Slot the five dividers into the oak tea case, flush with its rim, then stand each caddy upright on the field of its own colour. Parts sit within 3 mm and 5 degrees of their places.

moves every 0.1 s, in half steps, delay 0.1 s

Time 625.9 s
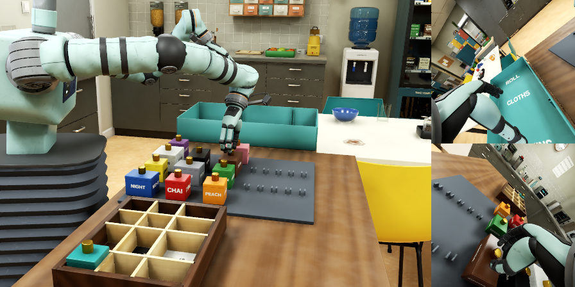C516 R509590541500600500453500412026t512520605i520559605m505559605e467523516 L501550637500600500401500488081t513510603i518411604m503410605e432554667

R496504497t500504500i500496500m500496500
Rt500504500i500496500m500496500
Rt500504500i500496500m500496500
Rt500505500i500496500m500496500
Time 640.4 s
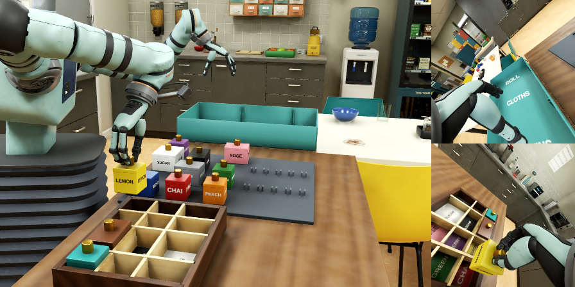C516 R456570453500600502446501416011t512527605i518550604m504551606e411506434 L501550637500600500401500488081t513510603i518411604m503410605e433555667

R495516460496502500500
R498516477
R499514489
R498510496
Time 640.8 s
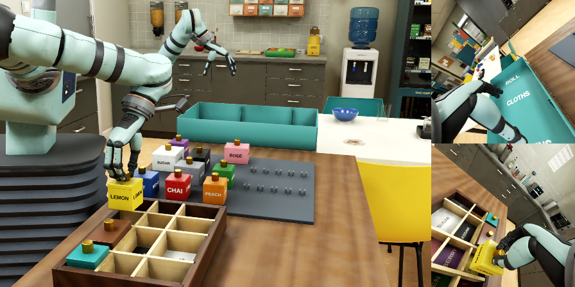C516 R455574445499600500445500416011t512527605i518550604m504551606e407508432 L501550637500600500401500488081t513510603i518411604m503410605e433555666

R497506499
R496502500
hold
hold
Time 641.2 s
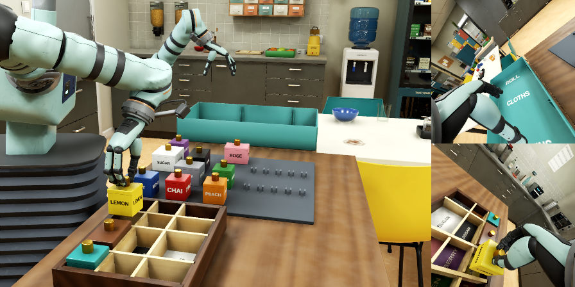C516 R455576444500600500445500416011t512527605i518550604m504551606e407508432 L501550637500600500401500488081t513510603i518411604m503410605e433555667

hold
hold
hold
R497496504
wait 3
R497500499506494499500
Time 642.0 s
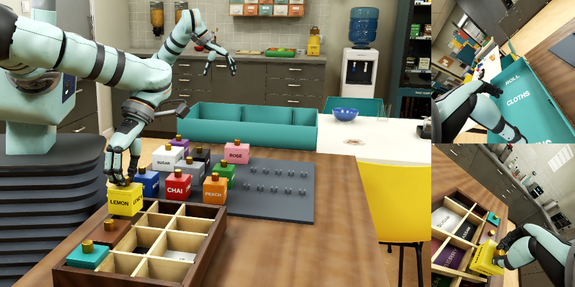C516 R455576445500600500445500416011t512527605i518550604m504551606e407508432 L501550637500600500401500488081t513510603i518411604m503410605e433555666

R498506496511490499500
R496512497
R497518499503498501500
R499520503
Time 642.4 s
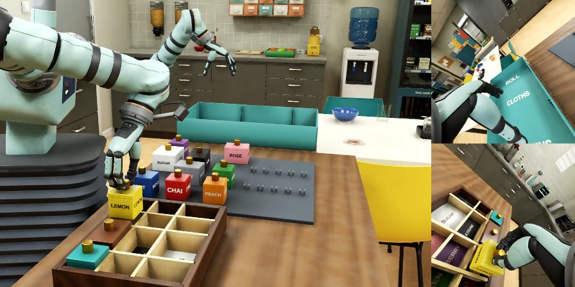C516 R455578444500600505449504414011t512527605i518550604m504551606e405509431 L501550637500600500401500488081t513510603i518411604m503410605e433555667

R499522503
R498524501
R496522502
R496520502
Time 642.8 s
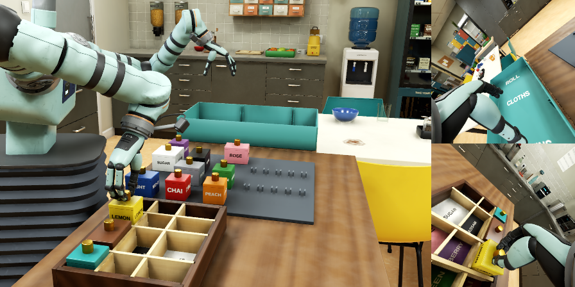C516 R455584444499600505449504414011t512527605i518550604m504551606e408509432 L501550637500600500401500488081t513510603i518411604m503410605e433555666

R498518501
R498514501
R498508501
hold
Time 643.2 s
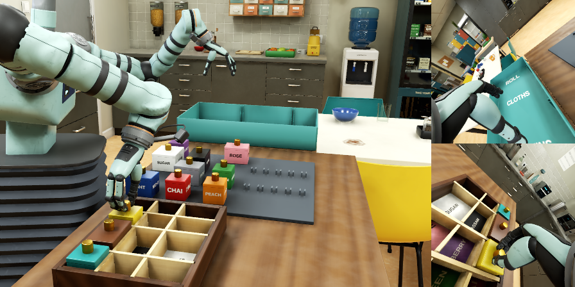C516 R455589444499600505449504414011t512527605i518550604m504551606e411509433 L501550637500600500401500488081t513510603i518411604m503410605e433555667

hold
Rt502510497i500495498m500495498
R498496501t501503499i500498499m500498499
R498494501t500499500i500501500m500501500
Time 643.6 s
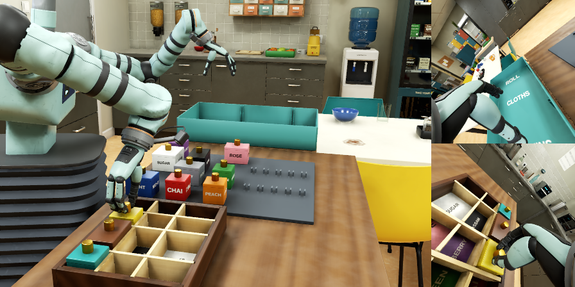C516 R455590444499600505449504414011t512527605i518550604m504551606e411509433 L501550637500600500401500488081t513510603i518411604m503410605e433555667

R498490501i500501500m500502500
R496470502t500499500i500502500m500502500
R500452509t500498500i499503500m500502500
R514454544t500494500i500506501m500505500
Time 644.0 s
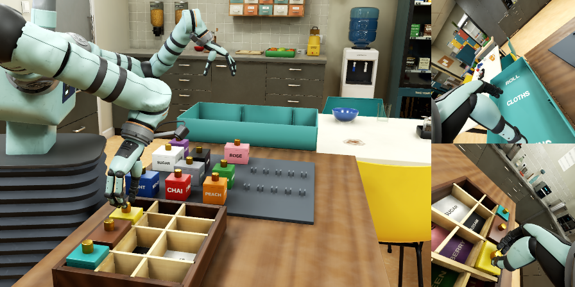C516 R455585444499600505449504414015t512525605i518552604m504553606e409509432 L501550637500600500401500488081t513510603i518411604m503410605e433555667

R532468582497498499500t500489499i501512501m501510500
R542482604t501491499i502511501m501510500
R543490612498498501500i502507500
R542496613497496499500i501501500
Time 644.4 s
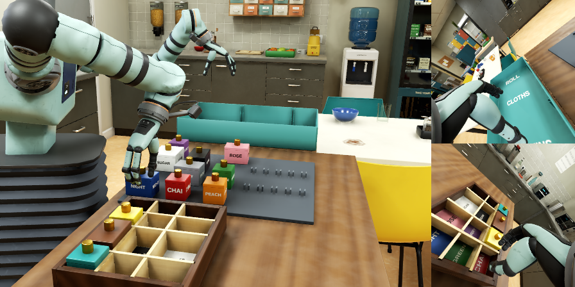C516 R463580462500600503450503413035t512516605i519564605m505563606e421506437 L501550637500600500401500488081t513510603i518411604m503410605e433555666

R540498609497496499500
R536500600
R530502588500498500500
R523504569i501500500
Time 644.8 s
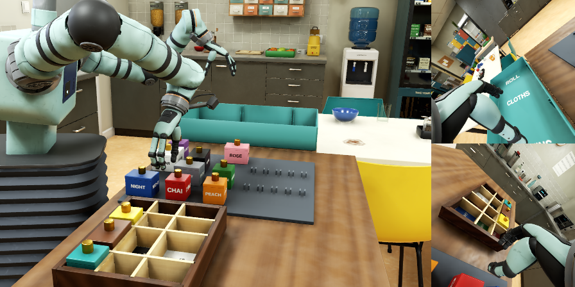C516 R472580485499600501452500412037t513514604i519564605m505564606e442505451 L501550637500600500401500488081t513510603i518411604m503410605e433555667

R518506549499498498500
R512506534
R507506523
R504506514
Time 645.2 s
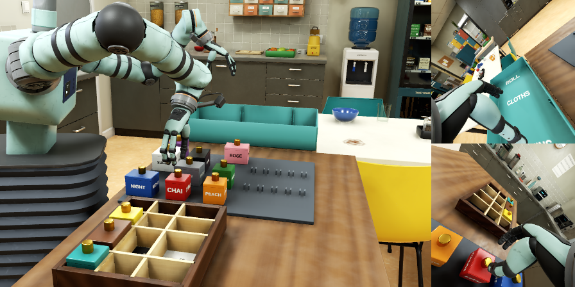C516 R476582496500600500454500411037t513514604i520564605m505564606e452507461 L501550637500600500401500488081t513510603i518411604m503410605e433555667

R502504508
R500504504
R498504501
hold
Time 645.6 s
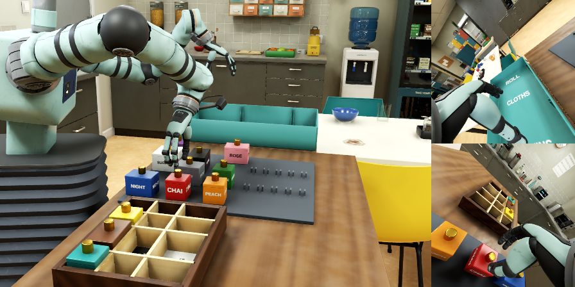C516 R476584497500600500454500411037t513514604i520564605m505564606e453508463 L501550637500600500401500488081t513510603i518411604m503410605e433555667

hold
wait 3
R499498498
hold
R497498499
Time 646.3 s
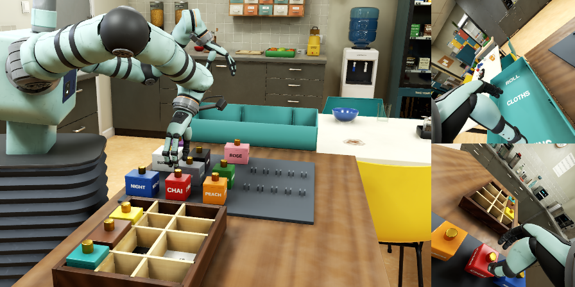C516 R476584497500600500454500411037t513514604i520564605m505564606e453509462 L501550637500600500401500488081t513510603i518411604m503410605e433555667

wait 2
R496506502t500503500i500497500m501496500
R495514503t500505500i500495500m501494500
R495522503t500505500i500495500m500494500
R496526500t500505500i500495500m500494499
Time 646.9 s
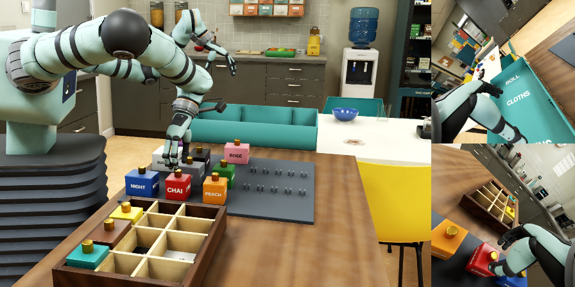C516 R476586497500600500454500411032t513516605i520561605m506561606e454510463 L501550637500600500401500488081t513510603i518411604m503410605e433555667

R497522499t500504500i500495500m500494499
R498514501t500504500i500495500m500494500
R498504501t500504500i500495500m500495500
Rt500505500i500495500m500495500
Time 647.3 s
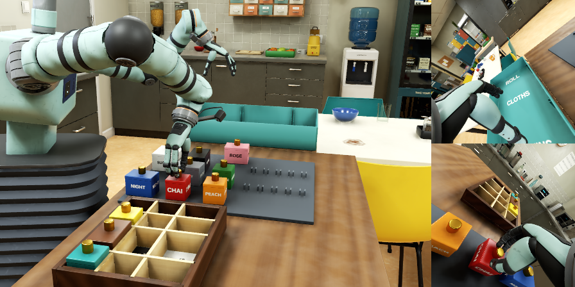C516 R476591497500600500454500411020t513521605i520555605m506554605e455513463 L501550637500600500401500488081t513510603i518411604m503410605e433555667

Rt500505500i500495500m500501500
Rt500505500i500494500
Rt500506500i498497500m499495499
Rt499511498i497493498m499493497
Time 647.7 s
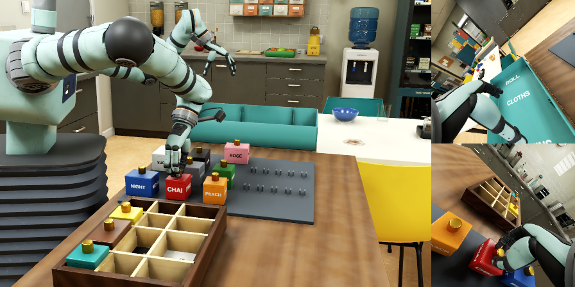C516 R476591497500600500454500411013t513526605i521550606m506553605e455513463 L501550637500600500401500488081t513510603i518411604m503410605e433555667

Rt499513497m499493497
Rm499493497
Rm499493497
hold
